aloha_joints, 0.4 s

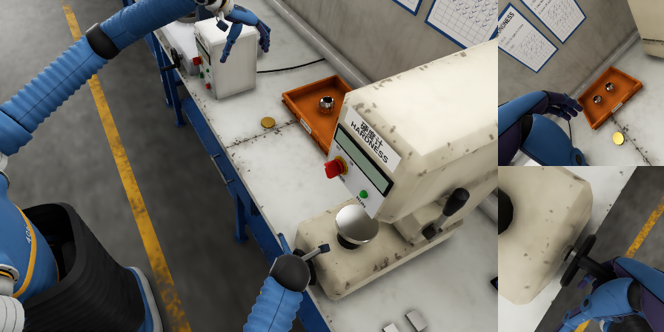R joints 115 68 -106 106 -75 65 -42, 742 -336 95, 28 82 -50, -1 -52 -86, 44, tips 16 0 143, 15 84 142, 6 35 81, -8 31 69. L joints 110 30 -64 81 66 -98 45, 857 147 401, 0 0 -100, -100 0 0, 116, tips 15 27 139, 23 -111 142, 6 -111 142, -10 -112 137. Torso joints 233. Camera 474 -650 1020, 27 54 -80, 89 -45 0
[1.921, 0.518, -1.115, 1.417, 1.152, -1.716, 0.780, 1.00, 0.015, 0.027, 0.139, 0.023, -0.111, 0.142, 0.006, -0.111, 0.142, -0.010, -0.112, 0.137, 2.013, 1.183, -1.847, 1.856, -1.314, 1.141, -0.734, 0.38, 0.016, 0.000, 0.143, 0.015, 0.084, 0.142, 0.006, 0.035, 0.081, -0.008, 0.031, 0.069, 0.233]

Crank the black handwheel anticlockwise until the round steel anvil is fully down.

[1.917, 0.519, -1.116, 1.422, 1.151, -1.715, 0.783, 1.00, 0.015, 0.027, 0.139, 0.023, -0.111, 0.142, 0.006, -0.111, 0.142, -0.010, -0.112, 0.137, 1.929, 1.120, -1.872, 1.895, -1.392, 1.021, -0.640, 0.38, 0.015, -0.001, 0.142, 0.015, 0.084, 0.142, 0.006, 0.034, 0.080, -0.009, 0.032, 0.071, 0.236]
